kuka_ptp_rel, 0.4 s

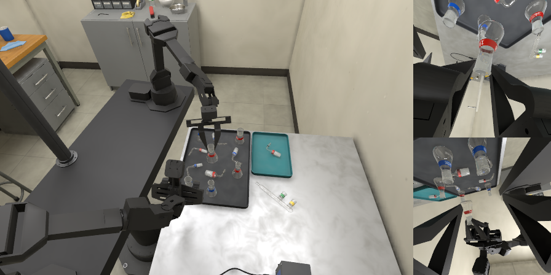R joints 37 17 105 72 47 -105, 363 -58 158, -7 83 -55, -100 -8 -1, 62. L joints 41 14 95 32 38 -48, 417 71 191, 22 -63 -75, 94 34 0, 22. Camera 566 -437 819, -21 64 -74, 97 25 -5

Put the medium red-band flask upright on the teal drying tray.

R: PTP_REL {A1 -0.57, A2 -0.62, A3 0.60, A4 -0.26, A5 0.40, A6 0.00}
L: PTP_REL {A1 -5.38, A2 2.18, A3 -5.21, A4 -9.69, A5 -3.76, A6 15.49}
L: GRIP(16.8)
